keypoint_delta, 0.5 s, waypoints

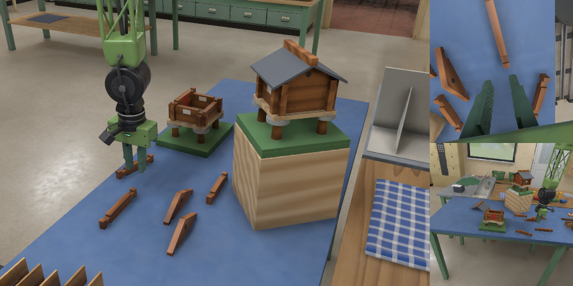R -186 595 910, 0 100 0, -93 0 38, 26. Base. Camera 676, 1 49 87, 100 -2 0

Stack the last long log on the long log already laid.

R462539437500500501500500501 B500501500
